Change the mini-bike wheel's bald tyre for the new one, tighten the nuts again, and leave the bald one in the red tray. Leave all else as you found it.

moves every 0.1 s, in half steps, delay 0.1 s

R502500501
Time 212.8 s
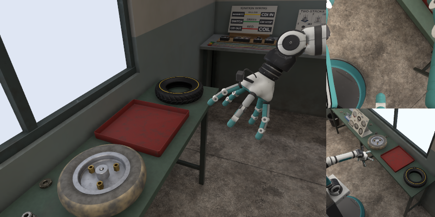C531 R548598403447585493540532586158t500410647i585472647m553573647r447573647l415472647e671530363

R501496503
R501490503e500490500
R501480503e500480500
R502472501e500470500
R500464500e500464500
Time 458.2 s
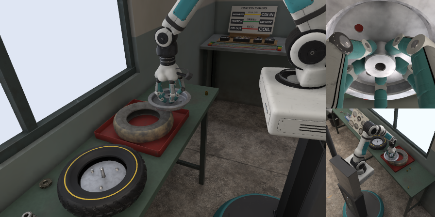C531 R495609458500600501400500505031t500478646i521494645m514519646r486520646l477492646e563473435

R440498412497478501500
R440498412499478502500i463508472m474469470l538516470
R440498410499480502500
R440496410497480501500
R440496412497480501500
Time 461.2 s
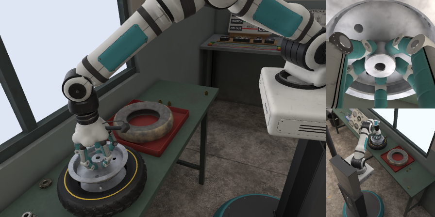C531 R441618381500600500417500445031t500478646i521494645m514519646r486520646l477492646e528505403

R506502502503498503500
R504506500
R504506501
R503504503
R503504503
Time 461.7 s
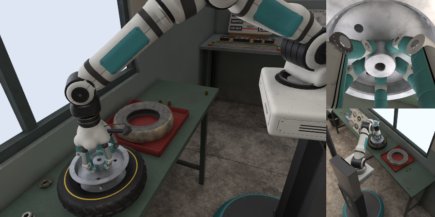C531 R441620381499600501417500444031t500478646i521494645m514519646r486520646l477492646e528505402

R502506501
R502508501
R504510501
R504512501
R504512501
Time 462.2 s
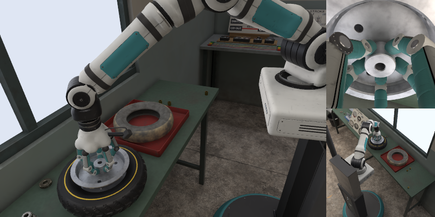C531 R441623381499600501417500444031t500478646i521494645m514519646r486520646l477492646e527507402

R504514501
R504512501
R504508501
R504506501
R504504501
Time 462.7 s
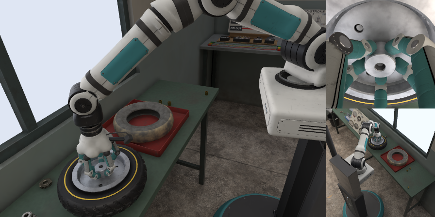C531 R441627381499600501417500444031t500478646i521494645m514519646r486520646l476492646e526509402

R504504501
R504504501
R503506503
R503504503
R504500501
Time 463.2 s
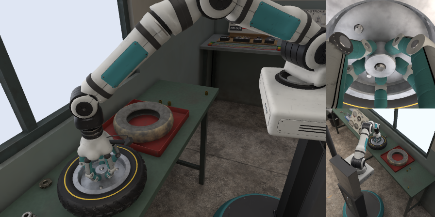C531 R441630381499600501417499444031t500478646i521494645m514519646r486520646l477492646e525510402

R504498501
Ri464506474l538518468
hold
R504500501t500522487i472506482m479475479r520471476l531513478
Rt500508496i489502495m491491494r508489494l512505494
R504498501t500499500i500500501m500500501r500500501l500500501
Ri501500500m500501500r500501500l499500500
R504496501t500499500
Ri500500499m500500499r500500499l500500499
R502494501t500498499i502499499m501501499r499501499l498500499
R502486501t500493500i507497500m504505499r496504499l494498499
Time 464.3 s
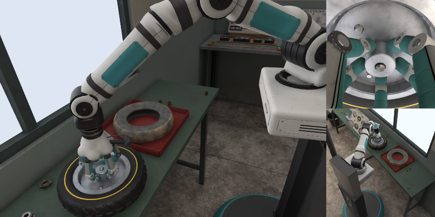C531 R441630381499600501417500444036t500475646i523494646m516521647r484523647l474492647e525511402

R502474501t500490500i510496500m506508499r494507499l491497499
R501466503t500492501i508496501m504507500r496505500l494498500
R501462503m502504501
R504460501
R504462501
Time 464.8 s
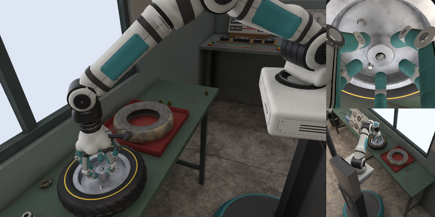C531 R441623381499600501417499444054t500466646i532489646m520528646r480528646l467489646e527507402

R502476501
hold
hold
R502478501t500502500i499501500m499498500r501499500l501500500
R504460506t500505500i496502500m497496500r503496500l504501500
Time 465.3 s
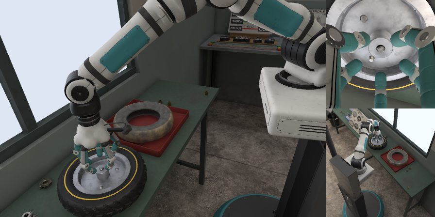C531 R441619381499600501417500444054t500465647i533489646m521529647r479528647l466489646e528505402

R512454524499508502500t500508500i492503500m495493500r505493500l507502500
R522462547498514506500t500510500i490503500m494491500r506491500l510503500
R532474572498520512500t500505500i490503500m494492500r506492500l511503500
R540486591495524518500t500505500i495501500m497495500r503496500l504501500
R545494601495526524500t500504500i496501500m498497500r502497500l504502500
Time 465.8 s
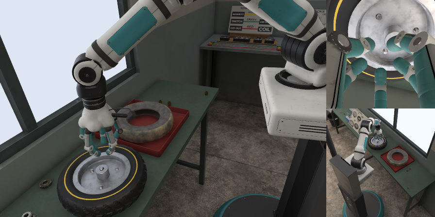C531 R445610390494600500412495452034t500475647i524492647m515520647r485520647l475492646e535494407

R546496603496526526500t500505498i495502497m496495497r504495497l505502497
R547498602496526526500t500512494i483506491m489485490r511485490l517506491
R545498601497524525500t500500501i500500501m499500500r500499500l501500500
R545498601498526521500t500504499i494502498m496495498r504495498l505502498
R545498601499526515500t500494503i508497504m505507505r495507505l493498505
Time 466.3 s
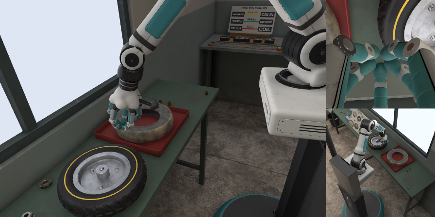C531 R456609417471596500407472474010t500485643i512496642m507510642r493510642l487496642e549480419

R544498603500526506500
R542498602499526502500i506498503l495498503
R542498602498526499500
R542498602498526499500
R542498602499526497500
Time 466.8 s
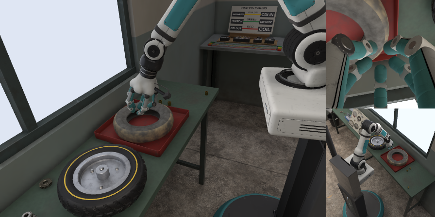C531 R467609444466594506406466497025t500479646i519493647m512516647r488516646l481494646e556475429

R542498602501526498500
R544500603500526500500
R544500603500526500500
R542498602499526497500
R542498602498528495500
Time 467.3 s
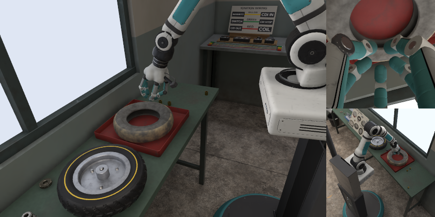C531 R478609472469594513408466520025t500479646i520493647m512517647r488517647l480494647e561474438

R542498602494528489500
R540498601491526484500
R539502603488526480500
R538512601485526479500
R536532591485526479500
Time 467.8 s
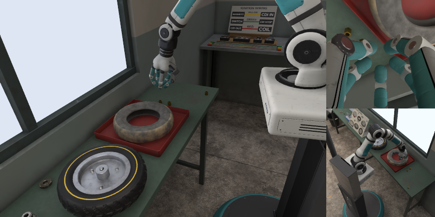C531 R489610499483598512413479544025t500479646i520493647m512517647r488517647l480493647e560478449

R530550578486526482500
R522564554489522485500
R514566531491518490500
R508558514496516494500
R505544504499512497500
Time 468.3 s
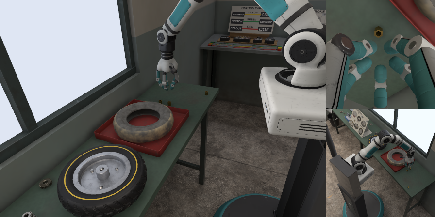C531 R496624516499600501423499564025t500479646i520493647m512517647r488517647l480493647e553492465

R503522499
R501506498
hold
hold
hold
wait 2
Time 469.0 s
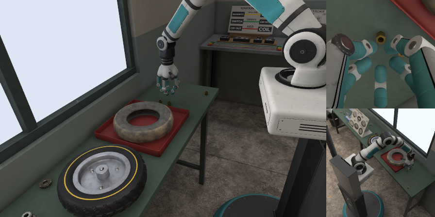C531 R496630517500600500426500568025t500479646i520493647m512517647r488517647l480493647e550496468

R501498496
hold
hold
hold
R502518501500516500500
R502536501500532500500
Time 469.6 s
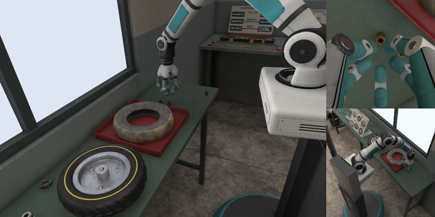C531 R496630517500600500427500568025t500479646i520493647m512517647r488517647l480493647e550496467

R501546503500538500500
R499542502501536503500
R502540501501534503500
R502536501500532500500
R500528500500526500500
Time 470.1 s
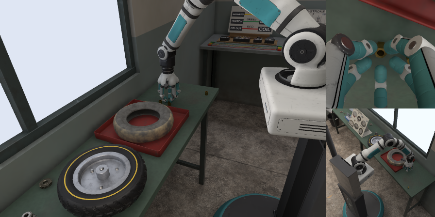C531 R496642517500600500453500588025t500479646i520493647m512517647r488517647l480493647e547503471

R501518498502518501500
R502508501
R503502499500502500500
hold
hold
Rt500501500i498501500m499498500r501499500l501501500
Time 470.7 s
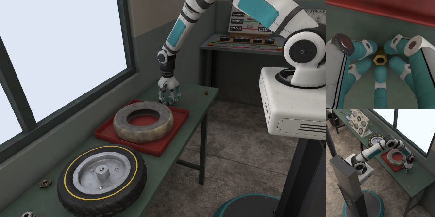C531 R496646518500600500463500593025t500479646i520493647m512517647r488517647l480494647e545506472

Rt500505500i495502500m497496500r503496500l505502500
Rt500508500i495502500
Rt500504500i494502500m497495500r503496500l505501500
Rt500505500i494502500m497495500r503496500l505501500
Rt500502499i497501498m498497498r502497498l503501498
Rt500506497i492503495m495493495r505493495l509503495
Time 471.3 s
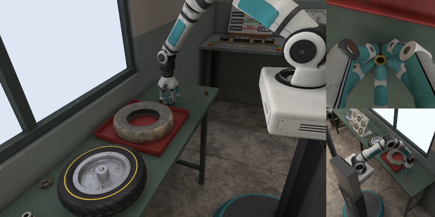C531 R496645518500600500463500593016t500484647i515495648m509513648r491513648l485495648e546506472

Rt500510494i487504491m492489491r508489491l513504491
Rt500508496i490503494m494491494r506491494l510503494
Rt500507496
Rr505492495
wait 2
R503486499
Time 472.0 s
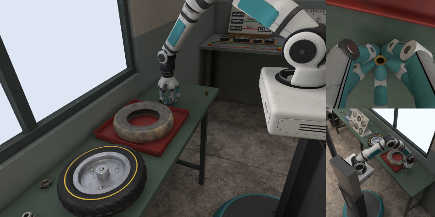C531 R496646517500600500463500593014t500485646i514495647m509512646r491512646l486495646e545506472

R503474499
R503458499500494500500
R501446498500486500500
R498428493503470503500
R496416483506456507500
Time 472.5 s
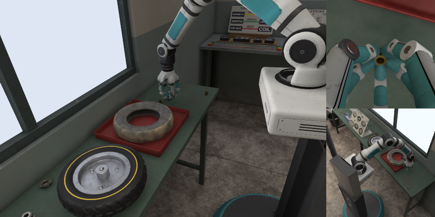C531 R496636517500600501456499590014t500485646i514495647m509512646r491512646l486495646e548501470

R489412462512444509500t500508496i489503494m494491494r506492495
R483418440515438512500t500509495i488504493m493490493r507491494l511503494
R475436420518438514500t500510494i486504492m492489492r508489493l513504493
R471458407520438516500t500511494i486504491m492488491l513504492
R468478400520438514500
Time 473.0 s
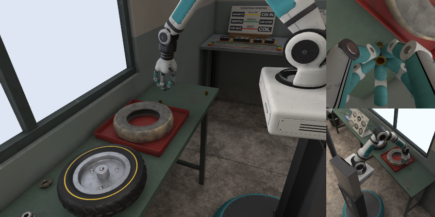C531 R491616503486598511418483554013t500485646i514495646m508512646r491512646l486496646e556483456

R466492399518438514500r508489492
R466498399515438510500m492488492
R466498399515438506500
R467498397515440501500
R465498396511440498500
